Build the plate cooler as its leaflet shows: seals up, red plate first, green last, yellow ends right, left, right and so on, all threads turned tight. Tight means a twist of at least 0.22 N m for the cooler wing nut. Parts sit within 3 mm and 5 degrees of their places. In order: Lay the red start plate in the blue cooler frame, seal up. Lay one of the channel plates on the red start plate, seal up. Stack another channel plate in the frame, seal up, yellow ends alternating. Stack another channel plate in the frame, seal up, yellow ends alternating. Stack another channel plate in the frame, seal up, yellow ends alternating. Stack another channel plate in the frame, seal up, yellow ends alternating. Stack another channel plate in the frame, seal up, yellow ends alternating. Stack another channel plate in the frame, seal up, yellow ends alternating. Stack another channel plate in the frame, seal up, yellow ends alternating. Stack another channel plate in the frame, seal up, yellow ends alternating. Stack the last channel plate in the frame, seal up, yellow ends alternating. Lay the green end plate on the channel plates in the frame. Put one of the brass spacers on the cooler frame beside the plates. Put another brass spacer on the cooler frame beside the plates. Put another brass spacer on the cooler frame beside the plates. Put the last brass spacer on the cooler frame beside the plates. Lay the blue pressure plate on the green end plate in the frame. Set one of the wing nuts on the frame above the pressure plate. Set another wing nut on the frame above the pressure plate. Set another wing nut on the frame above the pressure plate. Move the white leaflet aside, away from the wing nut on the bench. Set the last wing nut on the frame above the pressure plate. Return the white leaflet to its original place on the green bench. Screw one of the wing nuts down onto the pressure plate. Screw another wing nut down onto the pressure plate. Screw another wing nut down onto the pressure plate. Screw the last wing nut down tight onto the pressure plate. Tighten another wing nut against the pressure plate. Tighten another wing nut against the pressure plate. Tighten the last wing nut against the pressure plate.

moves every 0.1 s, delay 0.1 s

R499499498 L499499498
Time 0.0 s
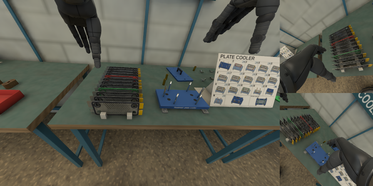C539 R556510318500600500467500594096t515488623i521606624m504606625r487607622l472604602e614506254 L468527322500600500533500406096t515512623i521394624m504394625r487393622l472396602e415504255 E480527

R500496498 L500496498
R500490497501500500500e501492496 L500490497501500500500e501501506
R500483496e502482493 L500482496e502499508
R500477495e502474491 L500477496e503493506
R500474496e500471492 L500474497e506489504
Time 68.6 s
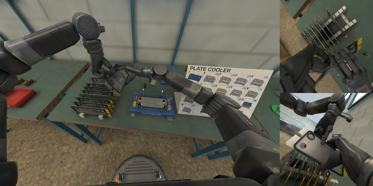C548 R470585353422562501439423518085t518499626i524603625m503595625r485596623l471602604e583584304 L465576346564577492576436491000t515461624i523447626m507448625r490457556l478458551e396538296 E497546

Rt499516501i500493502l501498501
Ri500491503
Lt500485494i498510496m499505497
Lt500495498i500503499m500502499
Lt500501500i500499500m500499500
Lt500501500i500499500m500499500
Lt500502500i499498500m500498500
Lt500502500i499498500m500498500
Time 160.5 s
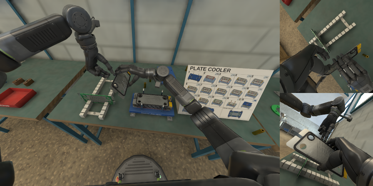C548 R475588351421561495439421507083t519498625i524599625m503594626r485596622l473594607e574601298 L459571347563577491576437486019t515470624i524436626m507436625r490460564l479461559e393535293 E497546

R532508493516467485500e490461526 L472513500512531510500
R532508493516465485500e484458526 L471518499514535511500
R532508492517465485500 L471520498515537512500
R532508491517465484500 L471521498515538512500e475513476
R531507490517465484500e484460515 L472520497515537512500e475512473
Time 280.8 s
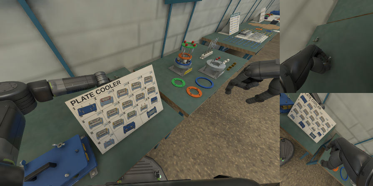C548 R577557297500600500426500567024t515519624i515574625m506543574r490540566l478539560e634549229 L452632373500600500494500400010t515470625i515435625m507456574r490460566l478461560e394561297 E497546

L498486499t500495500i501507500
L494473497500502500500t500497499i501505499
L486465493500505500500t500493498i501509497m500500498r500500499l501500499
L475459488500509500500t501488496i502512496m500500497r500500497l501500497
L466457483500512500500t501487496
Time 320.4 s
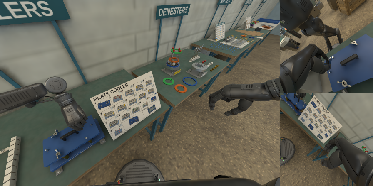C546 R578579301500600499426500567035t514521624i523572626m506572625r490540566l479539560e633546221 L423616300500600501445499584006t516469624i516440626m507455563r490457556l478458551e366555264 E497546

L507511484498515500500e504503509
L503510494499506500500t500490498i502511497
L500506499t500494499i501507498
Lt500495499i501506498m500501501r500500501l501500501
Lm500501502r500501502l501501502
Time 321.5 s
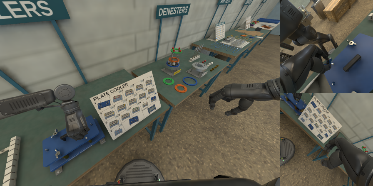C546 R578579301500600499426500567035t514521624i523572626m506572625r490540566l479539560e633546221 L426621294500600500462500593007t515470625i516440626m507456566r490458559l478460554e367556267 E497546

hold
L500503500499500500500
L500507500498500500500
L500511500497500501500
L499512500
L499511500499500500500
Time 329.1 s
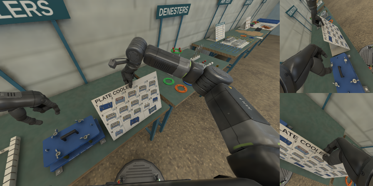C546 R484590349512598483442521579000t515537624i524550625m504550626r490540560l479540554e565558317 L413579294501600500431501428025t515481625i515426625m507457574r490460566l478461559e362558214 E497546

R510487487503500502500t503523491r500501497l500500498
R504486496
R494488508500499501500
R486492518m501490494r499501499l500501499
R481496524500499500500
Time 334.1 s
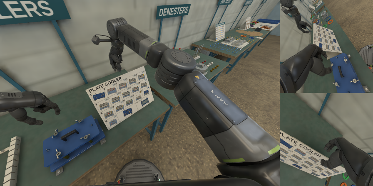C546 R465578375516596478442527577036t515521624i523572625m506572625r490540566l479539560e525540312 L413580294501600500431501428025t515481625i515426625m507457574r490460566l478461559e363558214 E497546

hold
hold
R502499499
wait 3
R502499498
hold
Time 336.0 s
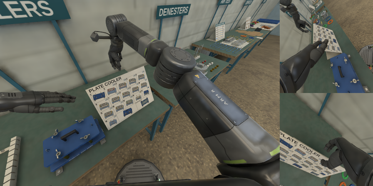C546 R465576375516596478442527577036t515521624i523572625m506572625r490540566l479539560e523539311 L413580294501600500431501428030t559398575i526359600m504348604r481360602l458384592e362558214 E497546

Lt497518511i490548528m499557523r502532517l503513508
Lt487533513i492577524m500596498r505579507l510553513
Lt474544506i497576510m502589464r507593469l517577487
Lt471541496i500548499m503551449r506565449l515562463
Lt477528494r503522456l512528462
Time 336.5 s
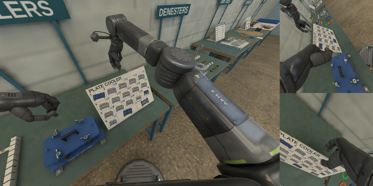C546 R465576375516596478442527577036t515521624i523572625m506572625r490540566l479539560e523539311 L413580294501600500431501428000t539434587i517443627m505451596r489452596l469449593e362558214 E497546

Lt489513495i500504499m500501489r501502483
Lt495504498m500500497l501501494
R504499497 L505499501t498502498l500500495
R511499493501500501500 L512498503
R520499488501499501500e545498514 L521497507501501499500
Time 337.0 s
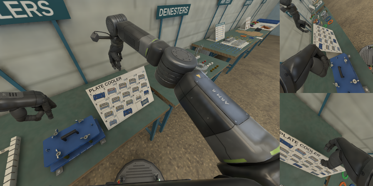C546 R466576374516596479442527577036t515521624i523572625m506572625r490540566l479539560e525539312 L414580295501600500431501428000t523455581i517452625m506456574r490460567l477462561e363558214 E497546

R530500483501499501500e554499513 L531495512502502498500t499501499
R535500478501499502500e560501509 L538495514503502498500
R540500474502498502500 L543495516503502498500
R546500470502497502500 L549495519503503497500
R551500466502497502500 L555496521504504496500
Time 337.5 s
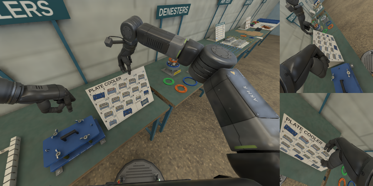C546 R482577364515597483439522576036t515521624i523572625m506572625r490540566l479539560e555539317 L432578302504600504429506430000t522456580i517452625m506456574r490460567l478461559e360553229 E497546

R552500466502498502500 L556498521504503496500
R552500467501498503500 L555499521504503496500
R552499466501497503500e559505478 L556500521504503496500e518486558
R552500466502497502500 L552508520504503496500
R552500466502497502500 L545518517504503497500
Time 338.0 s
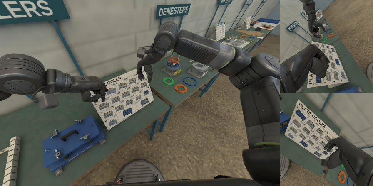C546 R508577346511599488435516574036t515521624i523572625m506572625r490540566l479539560e589543309 L461577314512599509425515436000t521456580i517452625m506456574r490460567l478461559e365546260 E497546

R551499466502497502500 L538531514503502497500
R551500466502497502500 L531543512502501497500
R551500467502498502500 L526550511502501498500
R550500467501498502500e544506446 L525552510503501498500
R550500467501497502500 L524552510503501498500
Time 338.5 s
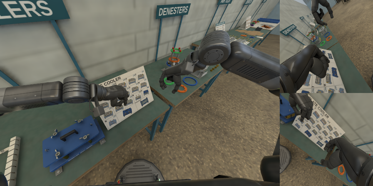C546 R535578328507600493431510572036t515521624i523572625m506572625r490540566l479539560e616548288 L480598321516598512423520439000t521456580i517452625m506456574r490460567l478461559e376552281 E497546

R551499466502497502500 L523551509502502498500e520535518
R551500466502497503500 L519542508e518529514
R551500467502497503500 L513529506502500499500e512521508
R549500468502498502500 L506517503e506514503
R546499469502498502500
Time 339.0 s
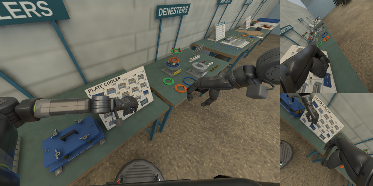C546 R562579311502600498427503569036t515521624i523572625m506572625r490540566l479539560e633552250 L491620326519597515423524442000t521456580i517452625m506456574r490460567l478461559e385568290 E497546

R537500475501498501500 L497501500500500500500
R526499483501498501500
R514500492 L498500501
R505500498
hold
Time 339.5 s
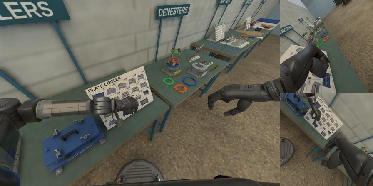C546 R577580301500600500425500566036t515521624i523572625m506572625r490540566l479539560e633554223 L491620326519597515423524442000t521456580i517452625m506456574r490460567l478461559e385570290 E497546

hold
hold
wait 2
R497499501 L497500501
R496499501
R497499501
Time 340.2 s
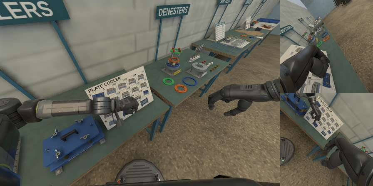C546 R577580301500600500425500567036t515521624i523572625m506572625r490540566l479539560e633553223 L491620326519597515423524442000t521456580i517452625m506456574r490460567l478461559e385570290 E497546

hold
hold
hold
B499503500
B496511500
B492523500
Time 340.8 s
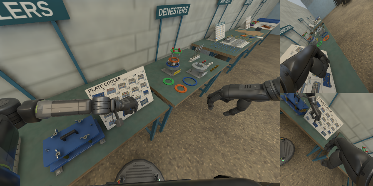C546 R576580301500600500425500567036t515521624i523572625m506572625r490540566l479539560e632553223 L490621326519597515422524442000t521456580i517452625m506456574r490460567l478461559e383570289 E497546

B488534500
B485544500
B482552501
B480556501
B479559500
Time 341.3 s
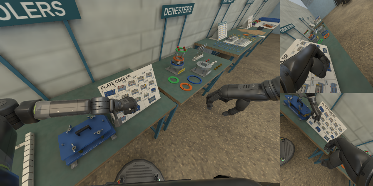C546 R576579301500600500425500566036t515521624i523572625m506572625r490540566l479539560e630553223 L489621326520597515423524442000t521456580i517452625m506456574r490460567l478461559e381569288 E497546

B479561500
L501499500 B479560501
B480557501
B482550500
B484544500
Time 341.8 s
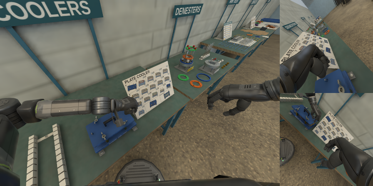C546 R577579302500600500425500566036t515521624i523572625m506572625r490540566l479539560e634553224 L491620326520597515423525442000t521456580i517452625m506456574r490460567l478461559e386570290 E497546

B488534500
B492525500
B495513500
hold
hold
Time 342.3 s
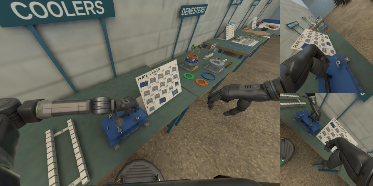C546 R577579302500600500425500567036t515521624i523572625m506572625r490540566l479539560e635553224 L491620327520597515423525442000t521456580i517452625m506456574r490460567l478461559e387570291 E497546

hold
hold
hold
hold
hold
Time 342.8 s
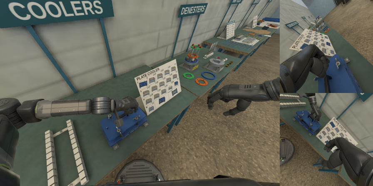C546 R576580301500600500425500567036t515521624i523572625m506572625r490540566l479539560e633553224 L490620326519597515423524442000t521456580i517452625m506456574r490460567l478461559e385569290 E497546

hold
hold
hold
L500507500
L500515500
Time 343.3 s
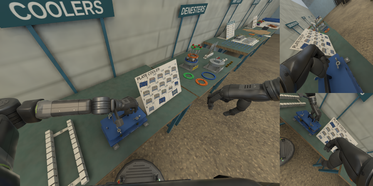C546 R577580302500600500425500566036t515521624i523572625m506572625r490540566l479539560e633553224 L490620326519597515423524442000t521456580i517452625m506456574r490460567l478461559e385570290 E497546

L500519500
L501517500
L501510500
hold
L499500500
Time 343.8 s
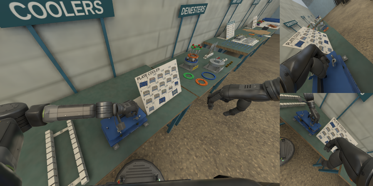C546 R577580301500600500425500567036t515521624i523572625m506572625r490540566l479539560e634553224 L491628326519597515423524442000t521456580i517452625m506456574r490460567l478461559e386575289 E497546

hold
L500499500
L510499499
L520499496500500499500
L519500486
L509500477
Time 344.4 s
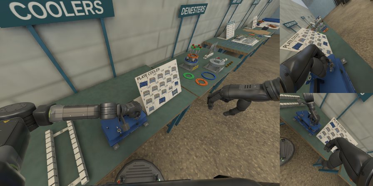C546 R577580301500600500425500567036t515521624i523572625m506572625r490540566l479539560e634553224 L497629325520597515423525442000t521456580i517452625m506456574r490460567l478461559e390577292 E497546

L495500474
L482500478e483498485
L473500491
L472499506i500504499
L480500520
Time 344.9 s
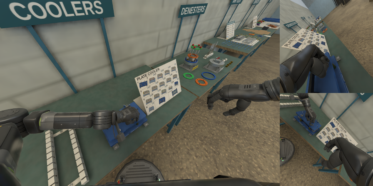C546 R576580302500600500425500566036t515521624i523572625m506572625r490540566l479539560e633553224 L491629316520597515423525442000t521456580i517449626m506456574r490460567l478461559e385579287 E497546

L492500528i500504499
L508500528i500501500
L520500520
L525499505i499497501
L524499490i499498501
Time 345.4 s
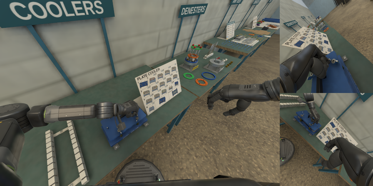C546 R577580301500600500425500567036t515521624i523572625m506572625r490540566l479539560e634553224 L493629327520597514423525442000t521456580i518456623m506456574r490460567l478461559e387576289 E497546

L514499477e510510504
L502499472i499497501
L486500476
L476500485
L472500500
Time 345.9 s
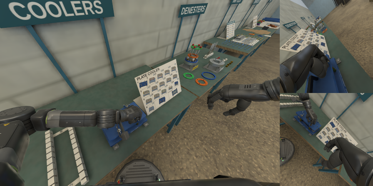C546 R576580302500600500425500567036t515521624i523572625m506572625r490540566l479539560e633553224 L493629316520597515423525442000t521456580i517449626m506456574r490460567l478461559e385580287 E497546

L476500514i500504499
L487500525
L501500529i500502499
L516500523
L525500512i499497501e522504520
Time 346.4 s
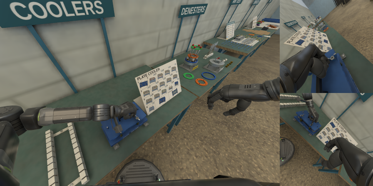C546 R577580302500600500425500566036t515521624i523572625m506572625r490540566l479539560e634553224 L489629325520597515423525442000t521456580i518457623m506456574r490460567l478461559e384576287 E497546

L525500495
L519500481i499495502
L505499474
L492499473
L479500482
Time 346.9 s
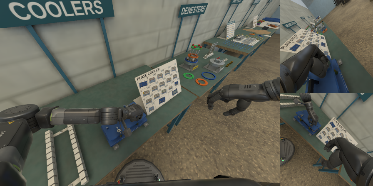C546 R576580301500600500425500567036t515521624i523572625m506572625r490540566l479539560e633553224 L496629318520597515423525442000t521456580i517449626m506456574r490460567l478461559e389581290 E497546

L472500494i500501499
L474500510i500502499
L482500522i501506498e491483498
L496500529i500504499
L510500527i499497501
